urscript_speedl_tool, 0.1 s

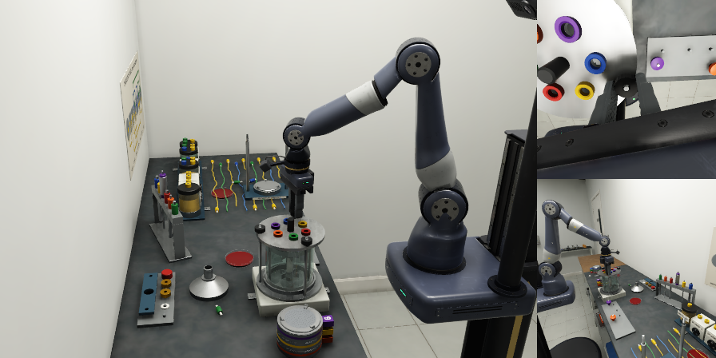R 77 645 1282, 0 100 0, -37 0 93, 26. Base. Camera 1713, 0 39 92, 100 0 0

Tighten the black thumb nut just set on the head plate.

speedl(in_tool([0.000, 0.000, 0.000, -0.01, 0.00, 0.60]), a=5)
rq_move(207)
set_base([0.000, 0.000, 0.00])
